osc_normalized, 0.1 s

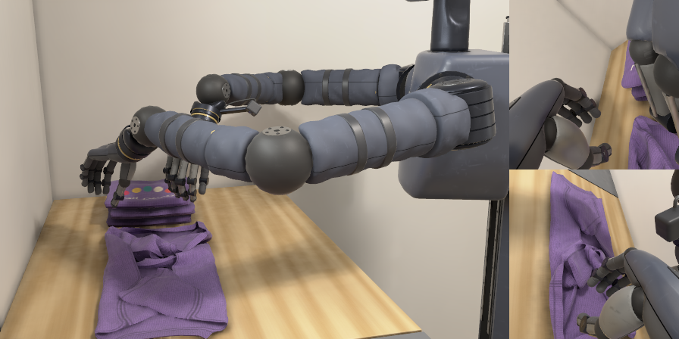R 546 78 906, 6 1 -100, 22 98 2, 37, tips 15 21 124, 21 73 126, 4 73 125, -13 73 122, -28 75 109. L 714 121 909, 34 -8 -94, -69 66 -30, 36, tips 15 -21 125, 21 -72 125, 4 -73 125, -13 -73 122, -28 -75 109. Base. Camera 263 1206 1226, 14 -96 -23, -99 -14 -2

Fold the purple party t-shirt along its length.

[-0.010, 0.010, -0.001, -0.008, -0.002, -0.076, 0.22, 0.000, 0.000, 0.000, 0.000, 0.000, 0.000, 0.000, 0.000, 0.000, 0.000, 0.000, 0.000, 0.000, 0.000, 0.000, 0.001, 0.000, -0.005, -0.007, 0.030, 0.083, 0.25, 0.000, 0.000, 0.000, 0.000, 0.000, 0.000, 0.000, 0.000, 0.000, 0.000, 0.000, 0.000, 0.000, 0.000, 0.000, 0.000, 0.000, 0.000]
